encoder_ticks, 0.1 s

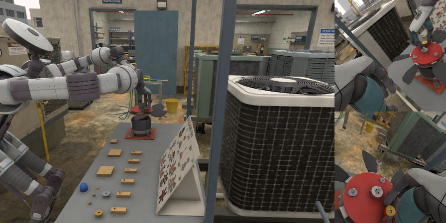R joints 130 30 -97 100 85 -51 20, 749 88 212, 0 -1 -100, 58 81 0, 23, tips 21 36 154, 34 80 155, 9 79 155. L joints 148 84 -99 115 97 -68 6, 637 413 330, 1 0 -100, -89 46 0, 27, tips 21 -35 153, 34 -81 155, 9 -82 155. Torso joints 378. Base. Camera 752 -1294 637, 10 94 -31, 99 -10 2
3526,2386,946,3186,3013,1467,2271,23,21,36,154,34,80,155,9,79,155,3729,3000,925,3356,3146,1280,2111,27,21,-35,153,34,-81,155,9,-82,155,378,0,0,2048

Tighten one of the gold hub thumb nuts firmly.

3483,2382,996,3128,3163,1450,1975,18,21,37,154,34,74,154,9,73,154,3729,3000,924,3356,3146,1280,2110,26,22,-35,153,33,-81,155,9,-82,155,378,0,0,2048
